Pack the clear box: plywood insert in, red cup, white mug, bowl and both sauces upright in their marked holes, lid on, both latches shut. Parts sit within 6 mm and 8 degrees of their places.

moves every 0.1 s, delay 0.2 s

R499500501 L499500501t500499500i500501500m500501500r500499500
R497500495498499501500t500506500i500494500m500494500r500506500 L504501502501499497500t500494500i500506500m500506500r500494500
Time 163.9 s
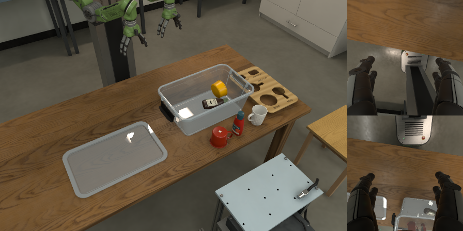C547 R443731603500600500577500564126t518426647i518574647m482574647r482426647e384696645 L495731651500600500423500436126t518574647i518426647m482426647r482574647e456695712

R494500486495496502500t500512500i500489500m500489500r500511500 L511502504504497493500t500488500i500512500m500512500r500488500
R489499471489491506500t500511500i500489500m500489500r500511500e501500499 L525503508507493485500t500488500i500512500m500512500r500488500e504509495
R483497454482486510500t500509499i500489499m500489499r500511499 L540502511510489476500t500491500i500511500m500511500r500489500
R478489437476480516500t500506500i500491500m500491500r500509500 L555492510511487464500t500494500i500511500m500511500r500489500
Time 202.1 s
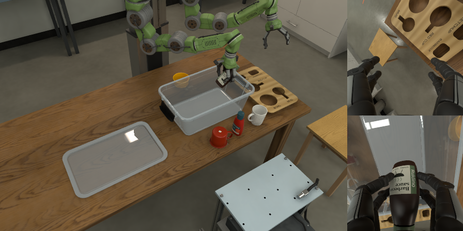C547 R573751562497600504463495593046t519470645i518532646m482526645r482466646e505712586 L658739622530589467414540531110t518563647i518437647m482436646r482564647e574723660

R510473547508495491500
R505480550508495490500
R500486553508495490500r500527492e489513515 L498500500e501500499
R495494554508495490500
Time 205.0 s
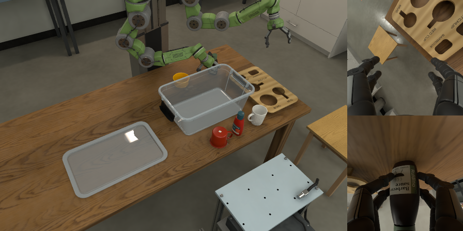C547 R565786629548577542433501574046t519470645i518532646m482526646r482466646e459751607 L660738625531590469413540530110t518563647i518437647m482436646r482564647e577721661

Ri501475492m501486496r501525493
hold
Rt499507498i501481495m501490497r501519495 L498499499
Rt500502499i500493499m500496499r500507499 L497500496501500501500
Rt500499500i500501500m500501500r500499500 L496503492502499503500
Rt500499500i500501500m500501500r500499500 L494506484504498505500
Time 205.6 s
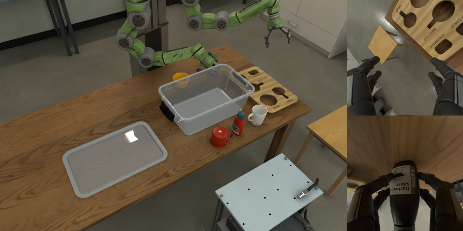C547 R565786629548577542433501574046t519470645i518532646m482526646r482466646e459751607 L660738624531590469413540530110t518563647i518437647m482436646r482564647e577721661

Rt500498500i500502500m500502500r500499500 L492510476506498507500
Rt500498500i500502500m500502500r500498500 L490517468508498508500
Rt500494500i500505500m500507500r500495500 L489524462508497509500
R499500500t500488501i500512500m500518500r500488500 L487530457508497509500
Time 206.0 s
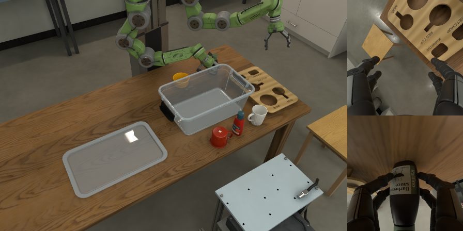C547 R565786629548577542433501574050t519468645i518534646m482528646r482464646e459751607 L658742618524594475410532530110t518563647i518437647m482436646r482564647e578719656

R499499499t500484501i500515500m500521500r500484500 L485534455507497508500
R497495498t500482501i500518500m500522500r500482500 L484536455507497507500
R494489496t500484500i500515500m500517500r500485500 L484536456506498507500
R490479493m500511500r500492500 L483537456505498506500
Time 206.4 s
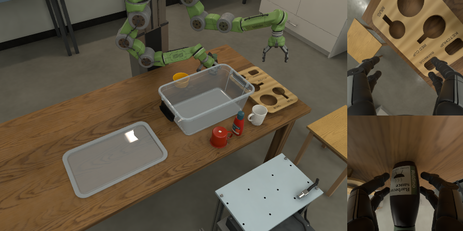C547 R565786629548577542433501574071t519457646i518544647m482542646r482454646e459751607 L652755601512599488406515529110t518563647i518437647m482436646r482564647e580716644

R487469489 L483538459505498505500
R485458485499502502500 L487537469504498504500e505503476
R484451482498504504500 L492533481502499502500
R485448480498506504500 L496525491
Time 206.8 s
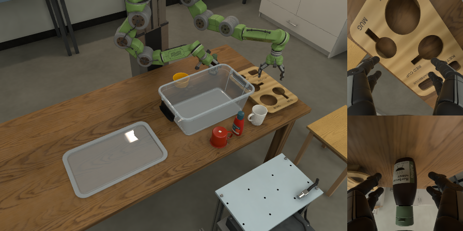C547 R562778625548577542433501574101t519441646i518558647m482558646r482440646e457749607 L645772582502600498404502527110t518563647i518437647m482436646r482564647e582714631

R486449477498507504500 L499516498
R490454471497508505500e515484496 L500507500
R494459464496511505500e522491494
R499466456496514503500
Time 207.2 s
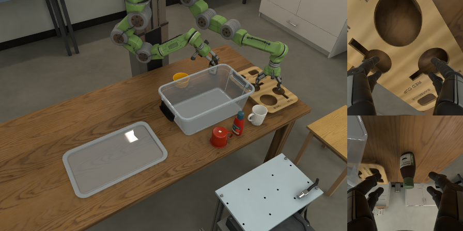C547 R555757616548580536440500580102t519441646i518559647m482559646r482440646e457741607 L643783577500600501403499526110t518563647i518437647m482436646r482564647e584716626

R501472449496516503500
R501479446495518502500
R500484445495519501500 L498499501
R498490444494521500500
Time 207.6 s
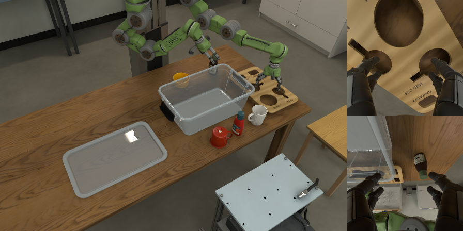C547 R554742598549584522457501590102t519441646i518559647m482559646r482440646e464735604 L643784577500600500403500526110t518563647i518437647m482436646r482564647e583717626

R496495444494522499500
R495500448494521498500
R495503453494519498500
R495505461494515498500
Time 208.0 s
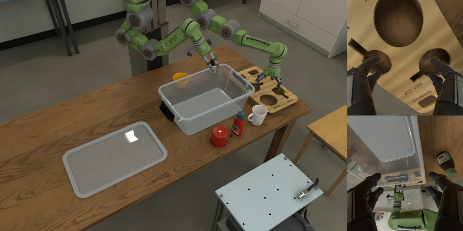C547 R553738573552585501485508599102t519441646i518559647m482559646r482440646e468733600 L643784577500600500403500526110t518563647i518437647m482436646r482564647e583717627

R495505470495512498500
R496504480497509499500
R498502488498506499500
R498501495
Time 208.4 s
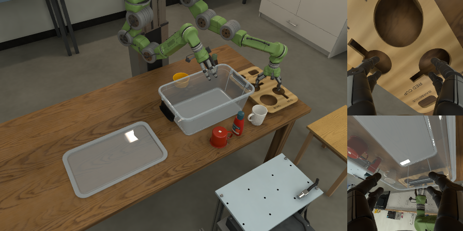C547 R551740555552584483508515599102t519441646i518559647m482559646r482440646e468737598 L643784577500600500403500526110t518563647i518437647m482436646r482564647e583717627

hold
hold
hold
hold
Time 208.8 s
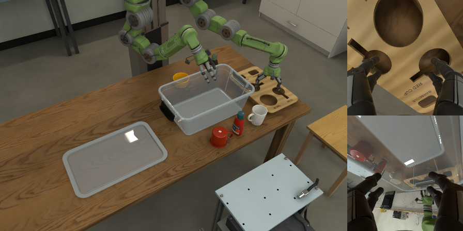C547 R550740552552583479513516598102t519441646i518559647m482559646r482440646e468738598 L643784577500600500403500526110t518563647i518437647m482436646r482564647e583717627

L499499501
R500500501 L500499501
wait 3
L498504501t500495500i500505500m500505500r500495500
L498509501
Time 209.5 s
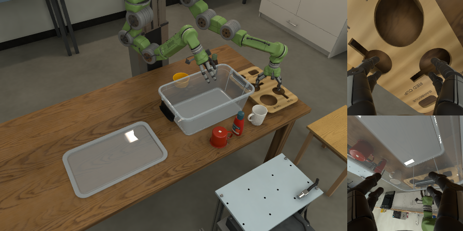C547 R551741552552583479513516598102t519441646i518559647m482559646r482440646e468738598 L643784577500600500404500526110t518563647i518437647m482436646r482564647e584717627

L498516501i500505500m500505500
L499519500500500500500t500498500i500505500m500506500r500495500
L499517501i500505500m500506500r500495500
L499511501t500498500i500505500m500506500r500495500
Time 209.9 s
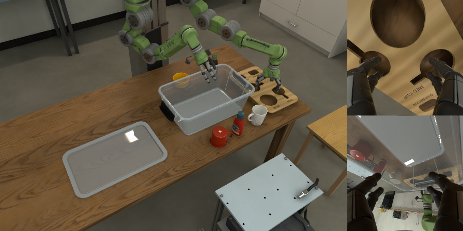C547 R550741552552583479513516598102t519441646i518559647m482559646r482440646e468738598 L643788577500600500403500526101t518559647i518441647m482441646r482559647e584718627

L499505501t500497500i500505500m500506500r500495500
Lt500497500i500505500m500506500r500495500
Lt500496500i500505500m500506500r500495500
Lt500496500i500505500m500506500r500495500
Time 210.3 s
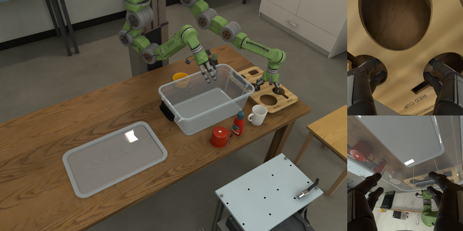C547 R551741552552583479513516598102t519441646i518559647m482559646r482440646e468738598 L643794577500600500403500526093t518556647i518447646m482448646r482554647e584720626

Lt500496500i500505500m500506500r500495500
Lt500496500i500505500m500506500r500495500
Lt500496500i500505500m500505500r500495500
Lt500496500i500501500m500505500r500495500
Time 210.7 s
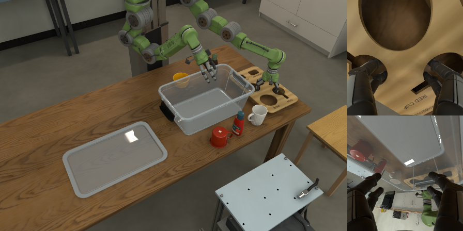C547 R550741552552583479513516598102t519441646i518559647m482559646r482440646e468738598 L643794577500600500403500526083t518552647i518453646m482455646r482548647e584720626

Lt500496500m500505500r500495500
Lt500496500m500505500r500495500
Lt500500501i500501500m500501500r500499500
Lt500493500i500513499m500511499r500489499
Lt500485499i500525497m500523496r500478497
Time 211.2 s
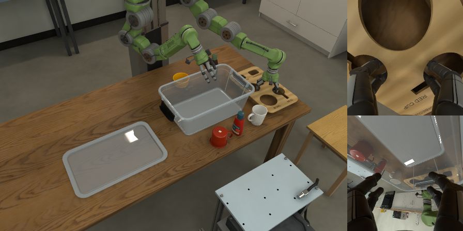C547 R550741552552583479513516598102t519441646i518559647m482559646r482440646e468738598 L643794577500600500403500526076t518546647i518454646m482460646r482543647e584720626

Lt500478497i500532495m500531493r500469494
Li500526495
Lt500483497i500518497m500521495r500479495
Lr500481496
